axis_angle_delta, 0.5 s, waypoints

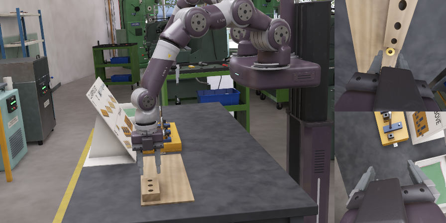R 411 -337 203, 7 48 -87, 100 -3 6, 94. L 493 371 49, -1 -1 -100, 100 5 -1, 42. Base. Camera 445 1486 506, -2 -97 -24, -100 3 -6

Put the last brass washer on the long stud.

right position: 0.0 0.0 0.0; gripper: 9.4
left position: 0.0 0.0 -2.9; rotation: 0.49 -0.79 -0.36 0.2
base: 0.0 0.0 0.0
